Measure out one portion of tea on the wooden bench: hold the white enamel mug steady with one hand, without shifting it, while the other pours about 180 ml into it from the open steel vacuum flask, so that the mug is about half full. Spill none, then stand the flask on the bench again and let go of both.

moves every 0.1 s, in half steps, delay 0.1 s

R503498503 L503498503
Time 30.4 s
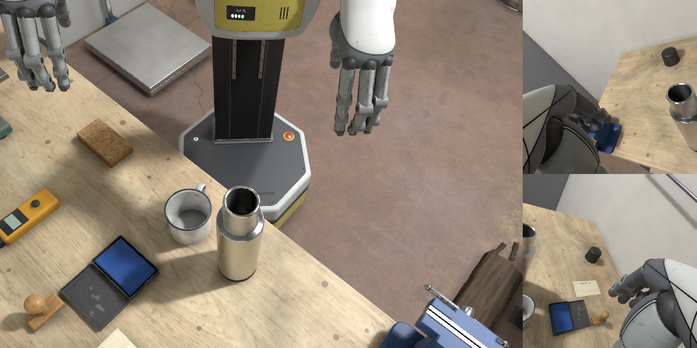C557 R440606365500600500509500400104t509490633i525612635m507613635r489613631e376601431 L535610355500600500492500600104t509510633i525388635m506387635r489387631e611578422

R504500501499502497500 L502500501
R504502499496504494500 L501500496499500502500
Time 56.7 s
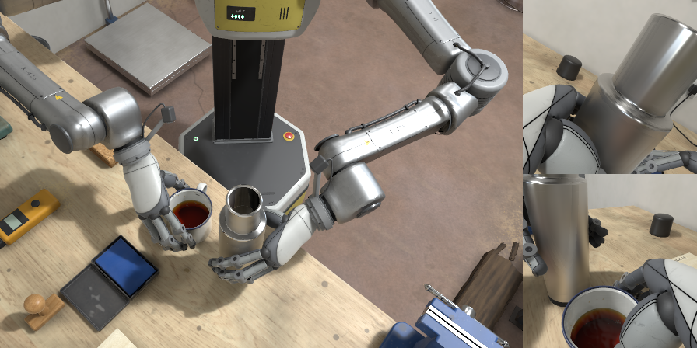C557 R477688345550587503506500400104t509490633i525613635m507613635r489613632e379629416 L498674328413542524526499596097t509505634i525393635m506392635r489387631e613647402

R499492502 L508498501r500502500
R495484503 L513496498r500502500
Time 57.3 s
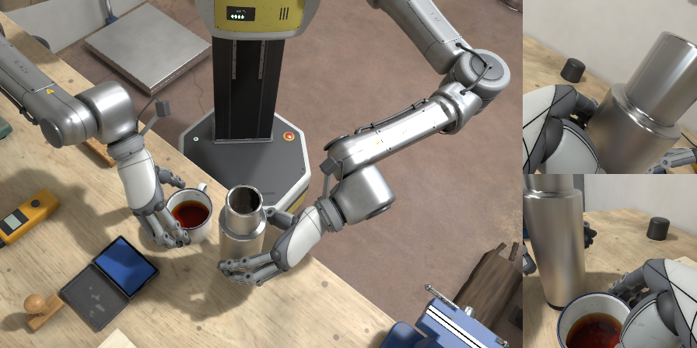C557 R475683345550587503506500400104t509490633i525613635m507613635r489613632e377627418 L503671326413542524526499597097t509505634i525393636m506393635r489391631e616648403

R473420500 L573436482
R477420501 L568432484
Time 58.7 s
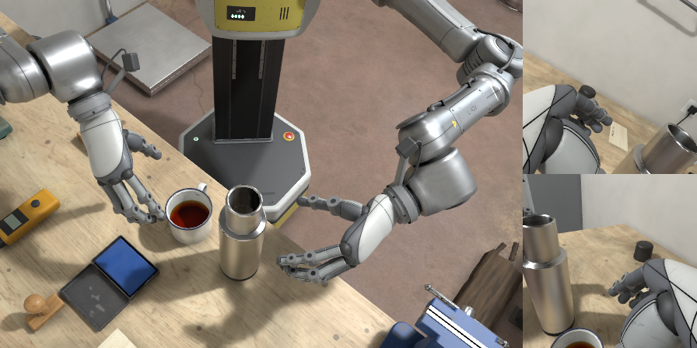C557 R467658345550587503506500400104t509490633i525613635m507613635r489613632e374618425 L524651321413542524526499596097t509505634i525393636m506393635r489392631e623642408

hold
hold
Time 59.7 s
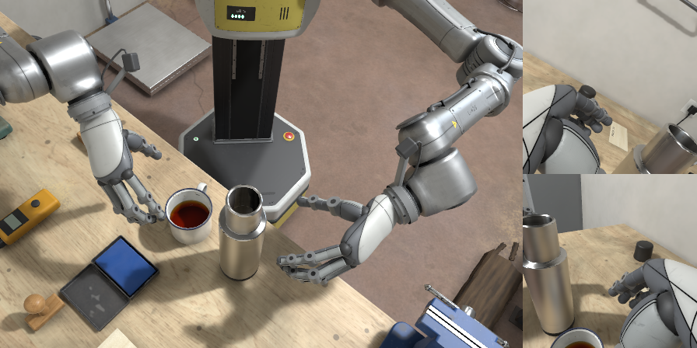C557 R467658345550587503506500400104t509490633i525613635m507613635r489613632e374618425 L524651321413542524526499596097t509505634i525393636m506393635r489392631e623642407

hold
hold
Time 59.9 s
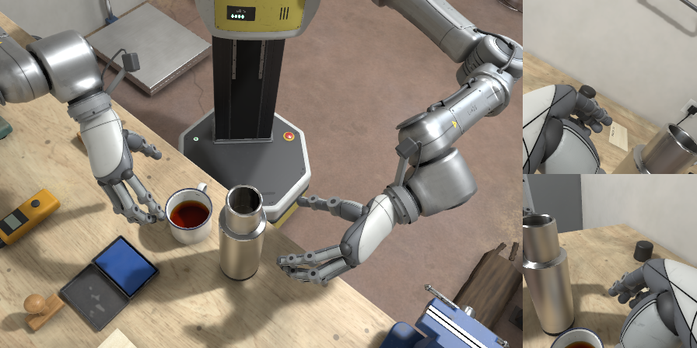C557 R467659345550587503506500400104t509490633i525613635m507613635r489613632e374618425 L524651321413542524526499596097t509505634i525393636m506393635r489392631e623642407

hold
hold
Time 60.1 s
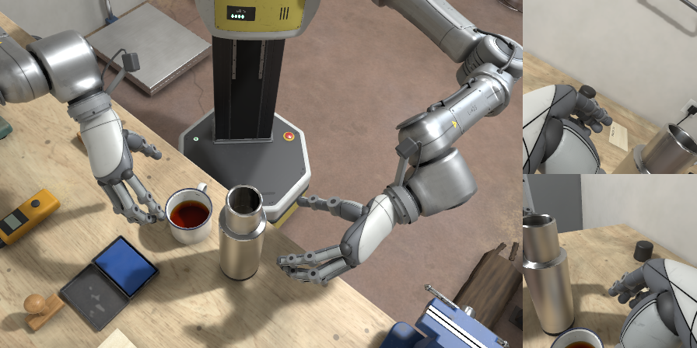C557 R467658345550587503506500400104t509490633i525613635m507613635r489613632e374618425 L524651321413542524526499596097t509505634i525393636m506393635r489392631e623642407

hold
hold
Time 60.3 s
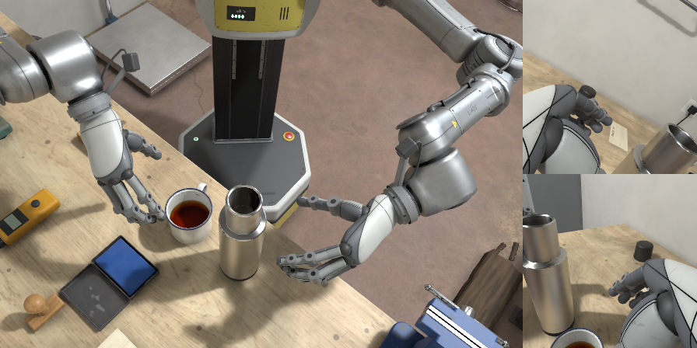C557 R467658345550587503506500400104t509490633i525613635m507613635r489613632e374618425 L524651321413542524526499596097t509505634i525393636m506393635r489392631e623642407

hold
hold
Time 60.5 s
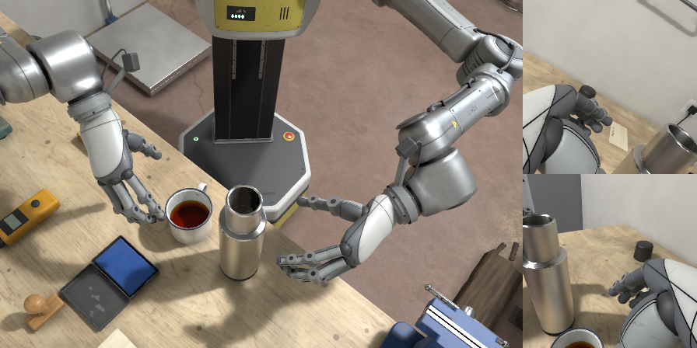C557 R467658345550587503506500400104t509490633i525613635m507613635r489613632e374618425 L524651321413542524526499596097t509505634i525393636m506393635r489392631e623642407

hold
hold
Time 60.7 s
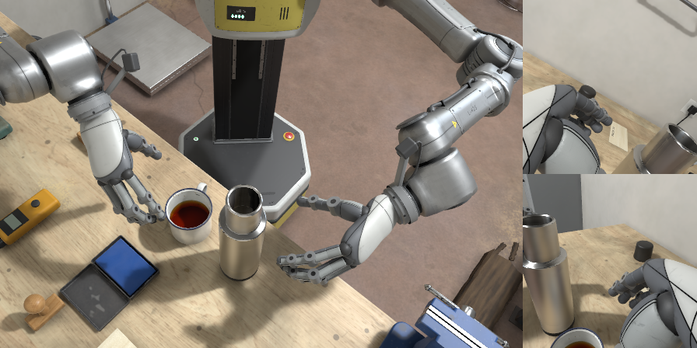C557 R467658345550587503506500400104t509490633i525613635m507613635r489613632e374618425 L524651321413542524526499596097t509505634i525393636m506393635r489392631e623642407

hold
hold
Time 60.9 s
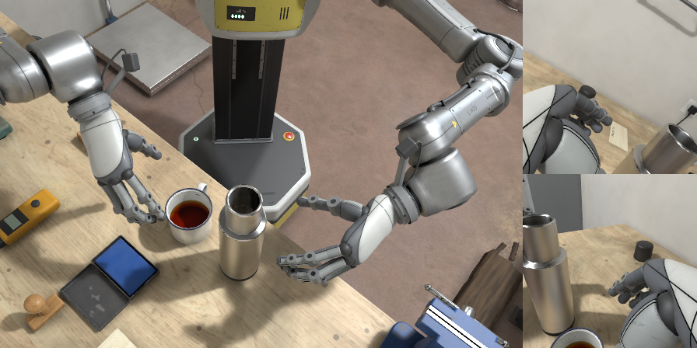C557 R467658345550587503506500400104t509490633i525613635m507613635r489613632e374618425 L524651321413542524526499596097t509505634i525393636m506393635r489392631e623642407

hold
hold
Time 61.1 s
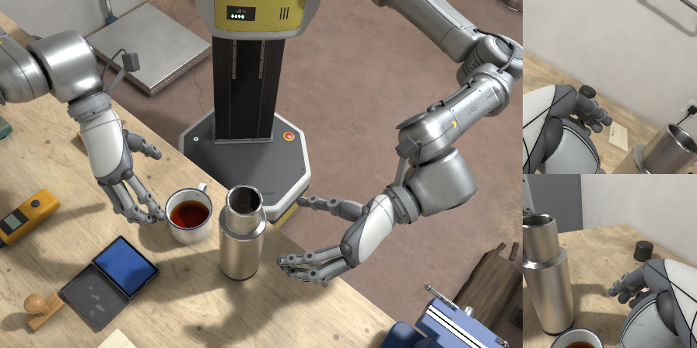C557 R467658345550587503506500400104t509490633i525613635m507613635r489613632e374618425 L524651321413542524526499596097t509505634i525393636m506393635r489392631e623642407

hold
hold
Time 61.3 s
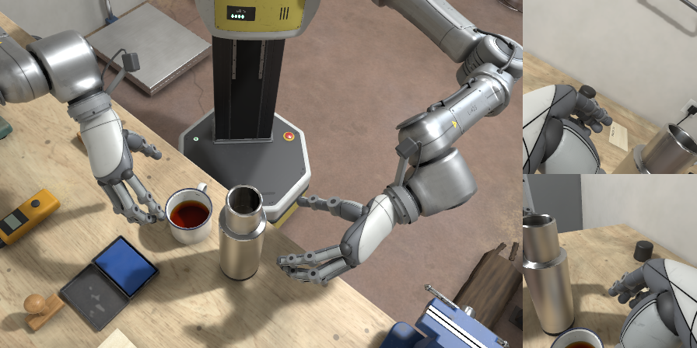C557 R467658345550587503506500400104t509490633i525613635m507613635r489613632e374618425 L524651321413542524526499596097t509505634i525393636m506393635r489392631e623642407

hold
hold
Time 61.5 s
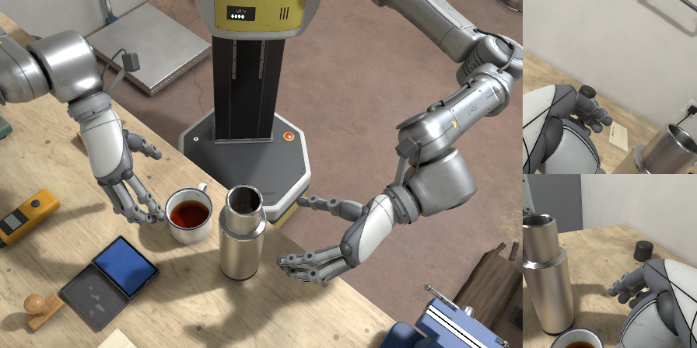C557 R467658345550587503506500400104t509490633i525613635m507613635r489613632e374618425 L524651321413542524526499596097t509505634i525393636m506393635r489392631e623642407

hold
hold
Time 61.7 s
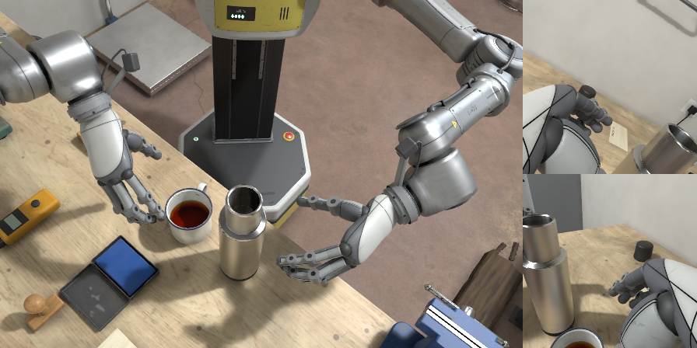C557 R467658345550587503506500400104t509490633i525613635m507613635r489613632e374618425 L524651321413542524526499596097t509505634i525393636m506393635r489392631e623642407

hold
hold
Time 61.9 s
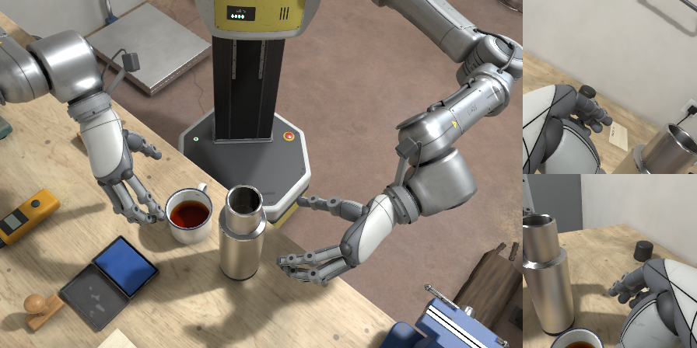C557 R467658345550587503506500400104t509490633i525613635m507613635r489613632e374618425 L524651321413542524526499596097t509505634i525393636m506393635r489392631e623642407

hold
hold
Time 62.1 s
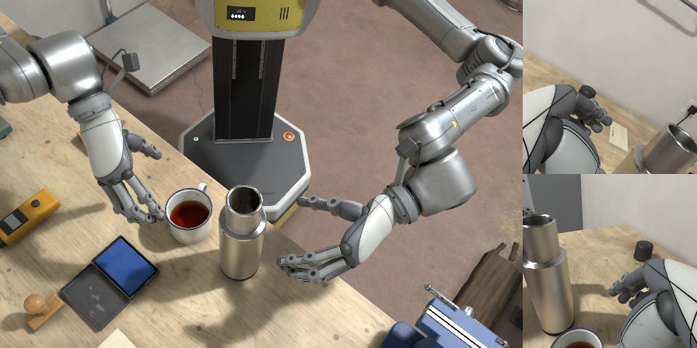C557 R467658345550587503506500400104t509490633i525613635m507613635r489613632e374618425 L524651321413542524526499596097t509505634i525393636m506393635r489392631e623642407

hold
hold
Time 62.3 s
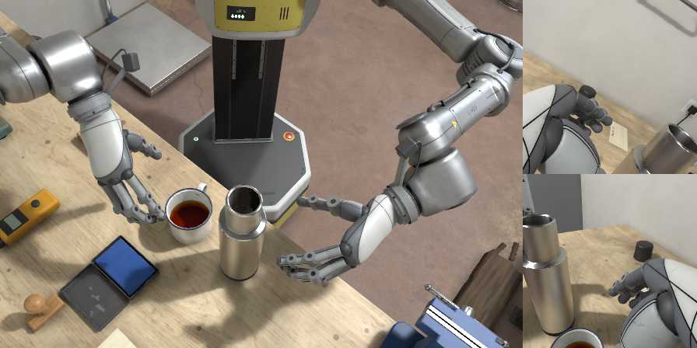C557 R467658345550587503506500400104t509490633i525613635m507613635r489613632e374618425 L524651321413542524526499596097t509505634i525393636m506393635r489392631e623642407

hold
hold
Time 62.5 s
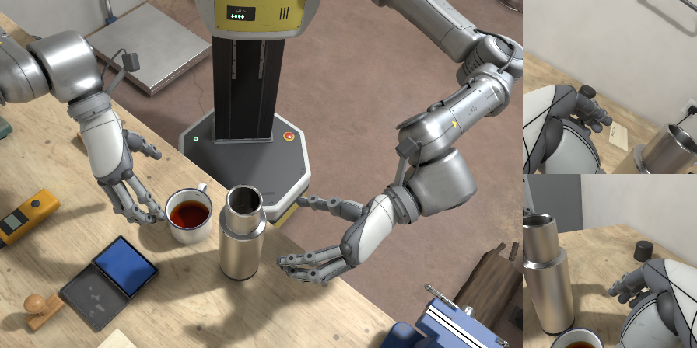C557 R467658345550587503506500400104t509490633i525613635m507613635r489613632e374618425 L524651321413542524526499596097t509505634i525393636m506393635r489392631e623642407

hold
hold
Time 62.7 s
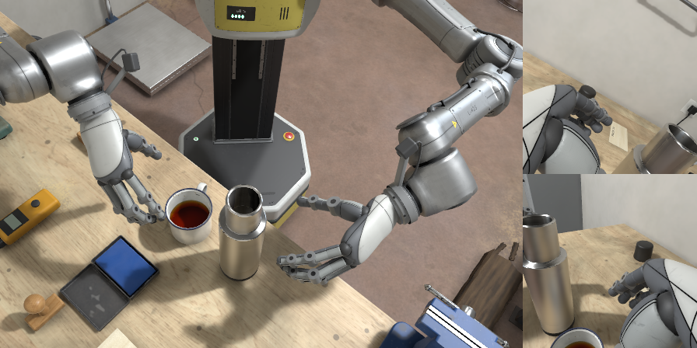C557 R467658345550587503506500400104t509490633i525613635m507613635r489613632e374618425 L524651321413542524526499596097t509505634i525393636m506393635r489392631e623642407

hold
hold
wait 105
done
